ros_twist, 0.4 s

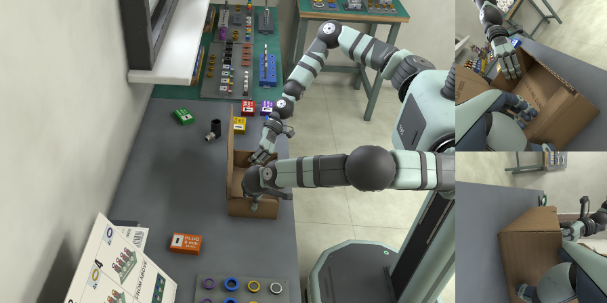R 526 -92 27, 58 21 -78, -8 98 20, 5, tips 11 28 104, 18 45 105, 4 45 106, -11 47 102. L 529 98 50, 4 3 -100, -4 100 2, 43, tips 13 -11 104, 18 -65 105, 4 -69 105, -10 -65 102. Base. Camera 585 909 936, 2 -76 -66, -100 -6 3

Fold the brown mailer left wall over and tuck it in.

right_twist: {linear: {x: 0.000, y: 0.001, z: 0.000}, angular: {x: 0.00, y: 0.00, z: 0.00}}
right_gripper: {position: 0.000}
right_thumb: {thumb_x: 0.000, thumb_y: 0.000, thumb_z: 0.000}
right_index: {index_x: 0.000, index_y: 0.000, index_z: 0.000}
right_middle: {middle_x: 0.000, middle_y: 0.000, middle_z: 0.000}
right_ring: {ring_x: 0.000, ring_y: 0.000, ring_z: 0.000}
left_twist: {linear: {x: -0.002, y: 0.015, z: -0.019}, angular: {x: 0.06, y: -0.15, z: 0.01}}
left_gripper: {position: 0.000}
left_thumb: {thumb_x: 0.001, thumb_y: -0.027, thumb_z: -0.009}
left_index: {index_x: -0.002, index_y: 0.027, index_z: -0.005}
left_middle: {middle_x: 0.000, middle_y: 0.022, middle_z: -0.002}
left_ring: {ring_x: 0.000, ring_y: 0.017, ring_z: 0.000}
cmd_vel: {linear: {x: 0.000, y: 0.000}, angular: {z: 0.000}}
